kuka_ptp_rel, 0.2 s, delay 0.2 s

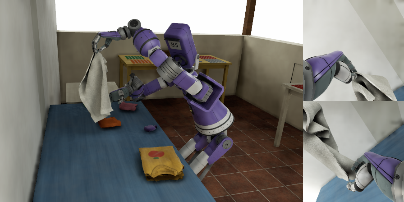R joints 84 23 -52 121 23 -70 129, 544 92 1056, 26 92 -30, 92 -33 -21, 41, tips 15 19 124, 21 75 125, 4 75 125, -12 76 122. L joints 151 29 -73 81 59 -83 49, 633 105 1342, 50 0 -87, -87 0 -50, 0, tips 15 -44 123, 20 -57 126, 4 -53 124, -13 -49 122. Torso joints 375. Base. Camera 744 1494 1560, -27 -91 -32, -96 27 5

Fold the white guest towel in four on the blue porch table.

R: GRIP(41.4)
